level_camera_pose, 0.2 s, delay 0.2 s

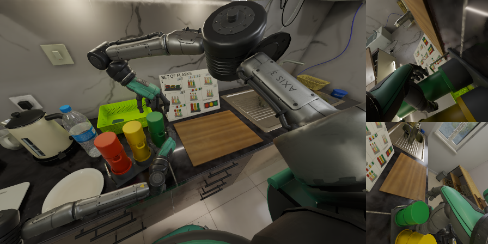R -112 288 389, 0 100 -2, 100 0 4, 77, tips 15 0 124, 23 93 125, 6 92 125, -10 41 59, -22 39 54. L -103 434 373, -57 9 82, -82 0 -57, 77, tips 15 0 124, 21 -92 125, 4 -93 125, -13 -92 122, -27 -92 108. Base. Head -23 40. Camera 550, 1 67 74, 100 -1 0
R472572347500600498600500504077t500500500i500500500m500500500r500500500l500500500 L474609343443509582418500443077t500500500i500500500m500500500r500500500l500500500 B500500500 E500500

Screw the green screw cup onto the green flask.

R472564347501600498600500504077t500501500m500501500r500498505l500499504 L485609326443509581418500442076t500499500i500501500m500501500l500499500
